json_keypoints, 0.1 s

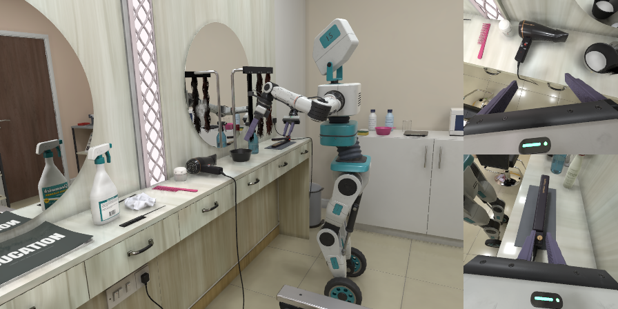R 472 -425 934, 8 71 -70, 99 -11 0, 28. L 421 454 1065, 45 12 -89, 26 -97 0, 128. Base. Camera -224 2031 1332, 42 -88 -21, -91 -42 -5
{"right": {"points": [462.1, -509.3, 1018.2, 448.4, -422.0, 933.6, 495.8, -427.4, 933.8]}, "left": {"points": [367.6, 439.1, 1171.3, 440.7, 382.4, 1065.1, 402.1, 525.0, 1065.0]}, "base": [0.0, 0.0, 0.000]}

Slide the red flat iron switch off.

{"right": {"points": [461.5, -510.9, 1022.6, 444.9, -423.2, 938.1, 498.3, -429.3, 938.3]}, "left": {"points": [367.6, 439.1, 1171.4, 440.7, 382.4, 1065.2, 402.1, 525.0, 1065.2]}}
